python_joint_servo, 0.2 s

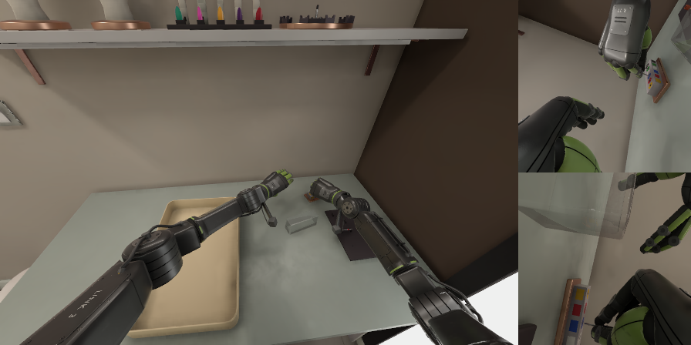R joints 23 34 -17 77 56 -23 -83, 656 -356 51, 78 -37 -51, 50 85 14, 0, tips 15 37 125, 17 50 125, 6 44 71, -10 40 63, -21 39 57. L joints 63 -6 -82 43 -165 5 -162, 661 -181 76, 66 -23 -71, -23 84 -49, 96, tips 15 12 123, 21 -106 124, 4 -106 125, -13 -107 122, -28 -104 102. Torso joints 448. Base. Head -8 38. Camera 109 -15 609, 77 -11 -62, -14 -99 0
right.servo_j([0.406, 0.599, -0.288, 1.343, 0.971, -0.398, -1.453])
right.gripper.move(0.000)
right.move_thumb(0.015, 0.037, 0.125)
right.move_index(0.017, 0.050, 0.125)
right.move_middle(0.006, 0.044, 0.071)
right.move_ring(-0.010, 0.040, 0.063)
right.move_little(-0.021, 0.039, 0.057)
left.servo_j([1.094, -0.101, -1.428, 0.756, -2.886, 0.091, -2.827])
left.gripper.move(0.096)
left.move_thumb(0.015, 0.012, 0.123)
left.move_index(0.021, -0.106, 0.124)
left.move_middle(0.004, -0.106, 0.125)
left.move_ring(-0.013, -0.107, 0.122)
left.move_little(-0.028, -0.104, 0.102)
torso.move(0.448)
base.move(0.000, 0.000, 0.000)
head.move(-0.145, 0.668)

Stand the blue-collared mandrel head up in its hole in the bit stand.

right.servo_j([0.408, 0.596, -0.298, 1.329, 0.982, -0.384, -1.465])
right.gripper.move(0.001)
right.move_thumb(0.015, 0.041, 0.124)
right.move_index(0.017, 0.051, 0.126)
